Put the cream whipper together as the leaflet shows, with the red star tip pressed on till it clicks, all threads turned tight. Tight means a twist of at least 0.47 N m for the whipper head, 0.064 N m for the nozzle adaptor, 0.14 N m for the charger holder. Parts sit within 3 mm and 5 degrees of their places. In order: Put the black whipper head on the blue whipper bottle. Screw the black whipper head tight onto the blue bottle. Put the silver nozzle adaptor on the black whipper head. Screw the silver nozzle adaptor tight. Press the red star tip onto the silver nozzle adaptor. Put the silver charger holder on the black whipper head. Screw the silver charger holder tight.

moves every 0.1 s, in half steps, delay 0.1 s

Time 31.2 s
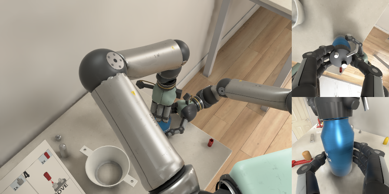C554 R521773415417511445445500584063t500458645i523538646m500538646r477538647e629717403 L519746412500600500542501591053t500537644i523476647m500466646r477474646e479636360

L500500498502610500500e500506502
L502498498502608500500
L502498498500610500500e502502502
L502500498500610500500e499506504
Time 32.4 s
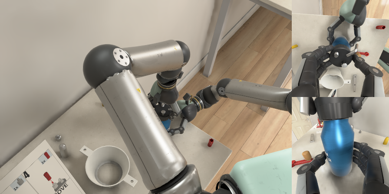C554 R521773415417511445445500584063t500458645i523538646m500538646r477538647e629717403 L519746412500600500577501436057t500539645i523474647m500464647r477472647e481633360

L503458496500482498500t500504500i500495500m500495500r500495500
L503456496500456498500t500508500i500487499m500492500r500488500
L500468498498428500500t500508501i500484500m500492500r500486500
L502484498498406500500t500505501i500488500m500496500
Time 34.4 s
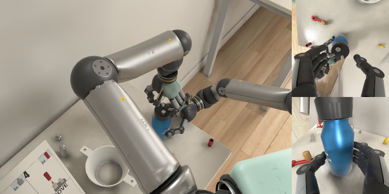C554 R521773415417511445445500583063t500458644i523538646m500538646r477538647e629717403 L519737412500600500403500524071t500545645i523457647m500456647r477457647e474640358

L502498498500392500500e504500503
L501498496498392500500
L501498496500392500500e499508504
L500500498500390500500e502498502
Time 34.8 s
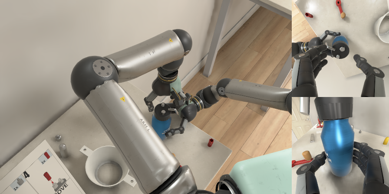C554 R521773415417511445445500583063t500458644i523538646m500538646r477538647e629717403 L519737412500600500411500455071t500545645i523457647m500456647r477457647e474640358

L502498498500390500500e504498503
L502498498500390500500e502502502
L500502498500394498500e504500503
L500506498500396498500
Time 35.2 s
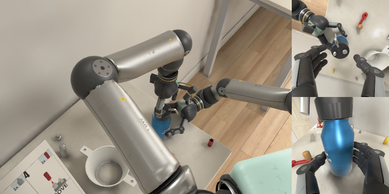C554 R521773415417511445445500583063t500458644i523538646m500538646r477538647e629717403 L519737412500600500473500404071t500545645i523457647m500456647r477457647e474640358

L503520496500416500500t500497500i500503500m500503500r500503500
L500538498500444500500t500495500i500505500m500505500r500505500
L502540500500474500500m500505500e502526512
L500530500500490500500t500495500i500505500m500505500r500505500e506516511
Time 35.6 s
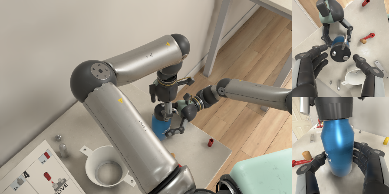C554 R521773415417511445445500583063t500458644i523538646m500538646r477538646e629717403 L519743412500600500526500403065t500542645i523460647m500459647r477460647e473645359

L502514498t500495500i500505500m500505500r500505500
L503504496t500495500i500505500m500505500r500505500
Lt500500499i500505500m500505500r500505500
Lt500501500i500505500m500501500r500505500
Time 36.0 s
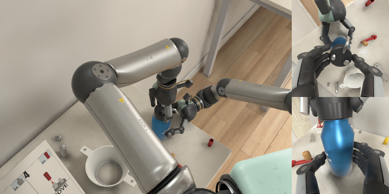C554 R521773415417511445445500583063t500458644i523538646m500538646r477538646e629717403 L519746412500600500528500404057t500538645i523466647m500464647r477466647e474646360

Li500505500r500505500
Li500506500r500505500
Li500506500r500505500
Li500506500r500505500
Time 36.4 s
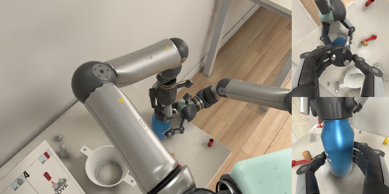C554 R521773415417511445445500583063t500458644i523538646m500538646r477538646e629717403 L519746412500600500528500404058t500540645i523471647m500464647r477471647e474646360

Li500501500r500505500
L500498498500510500500r500505500
L500500498500528500500t500493499i500505498m500504499r500503499
L503500496500554500500t500480496i500512497m500510498r500508497
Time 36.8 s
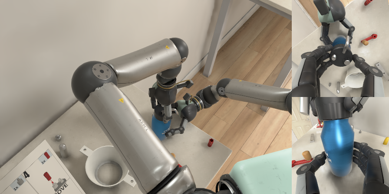C554 R521773415417511445445500583063t500458644i523538646m500538646r477538646e629717403 L519746412500600500523500403058t500540645i523472647m500464647r477475647e474646360

L503498496500582500500t500469491i500518495m500516497r500513496e512484504
L503498496500602500500t500468490i500519494m500517497r500515495
L505498497502610500500t500468490i500521494m500519496r500517495
L503498496502608500500e516478503
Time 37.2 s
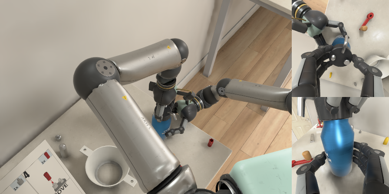C554 R521773415417511445445500583063t500458644i523538646m500538646r477538646e629717403 L519746412500600500460500408053t500536644i523473647m500466646r477476646e475643360

L503498496500608502500
R502498498498500500500 L503498496500610502500
L502498498500610500500
L501498496500612500500
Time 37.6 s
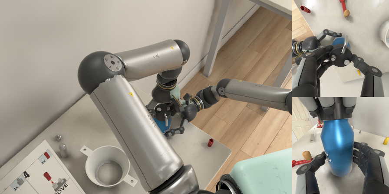C554 R521773415417511445445500584063t500458644i523538646m500538646r477538646e629717403 L520746412500600500406500466052t500536644i523473647m500466646r477476646e478639360

L501498496502612500500e506496501
L501498496502608500500e496510501
L501498496500608500500
L501498496500608502500e503502505
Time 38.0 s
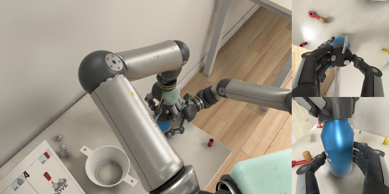C554 R521773415417511445445500584063t500458644i523538646m500538646r477538646e629717403 L520746412501600500412501547052t500536644i523474647m500466646r477476646e478638360

L501498496502610502500
L500498498502612500500e504500503
L498498498502610500500e500504502
L498498498502610500500e500506502
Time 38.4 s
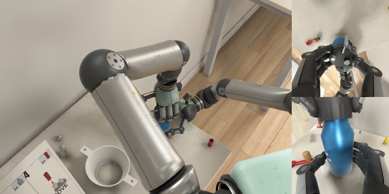C554 R521773415417511445445500584063t500458644i523538646m500538646r477538646e629717403 L519746412500600500474500596052t500536644i523474647m500466646r477476646e479637360

L498498498502610500500e500506502
L500498498502608500500
L500498500502610500500e501504504
L500498500502610500500
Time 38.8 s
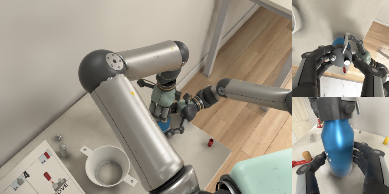C554 R521773415417511445445500584063t500458644i523538646m500538646r477538646e629717403 L519746412500600500553500585052t500536644i523474647m500466646r477476646e478637360

L500498498502610500500e502504502
L500498498502610500500
L502498500500610500500e499508504
L502498500500610500500
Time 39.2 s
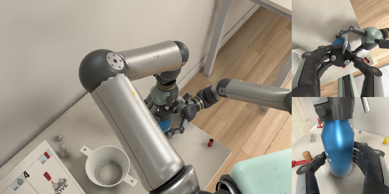C554 R521773415417511445445500584063t500458644i523538646m500538646r477538646e629717403 L519747412500600500598500519052t500536644i523473647m500466646r477476646e479637360

L500498498502608500500
L502498498502594500500t500483497i500510498m500509499r500508498
L502498498500572500500t500501500i500501500m500501500r500501500
L502498498500546500500i500499500m500499500r500499500
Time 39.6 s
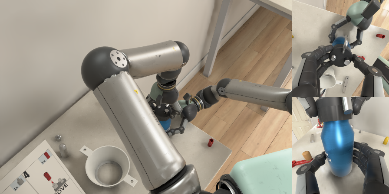C554 R522773415417511445445500584063t500458644i523538646m500538646r477538646e629717403 L519747412500600500582500443054t500538645i523473647m500466646r477476646e481634360

hold
L502490498t500499500i500499500m500499500r500499500
L502478498t500500499i500499500m500499500r500499500
L502464498500488500500t500504500i500495500m500495500r500495500
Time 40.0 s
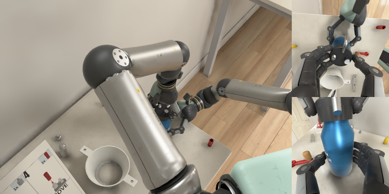C554 R522773415417511445445500584063t500458644i523538646m500538646r477538646e629717403 L519746412500600500577500436057t500539645i523471647m500464646r477474647e481634360

L503454496500468500500t500509500i500488499m500492500r500486499
L501460496500440500500i500487499m500492500r500482499
L501478496500412500500t500505500i500490500m500496500r500487500
L500494498498398500500t500501500i500495500m500499500r500494500
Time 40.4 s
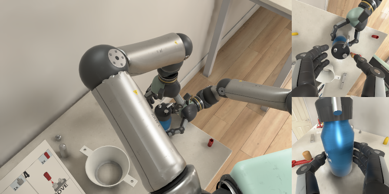C554 R522773415417511445445500584063t500458644i523538646m500538646r477538646e629717403 L519738412500600500594500465071t500546645i523460646m500457646r477460646e480631357

L500498498498394500500t500498500
L500498498500390500500
L500498498500388500500
L500498498500388500500e495520505
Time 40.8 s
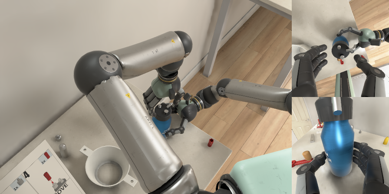C554 R522773415417511445445500584063t500458644i523538646m500538646r477538646e629717403 L519737412500600500585500553071t500545645i523457647m500457646r477457646e476637358

L500500498500392500500
L502500498500392500500
L503500496498390500500e499512506
L503498496498392500500e506494503
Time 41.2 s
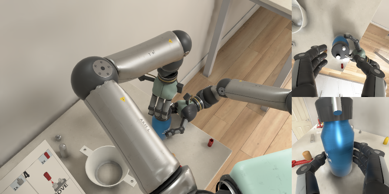C554 R521773415417511445445500583063t500458644i523538646m500538646r477538646e629717403 L519737412500600500520500598071t500545645i523457647m500457646r477457646e474641358

L502498498500390500500
R501498496 L500498498500390500500e499508504
L500498498500388500500e504500503
L500498498500390500500
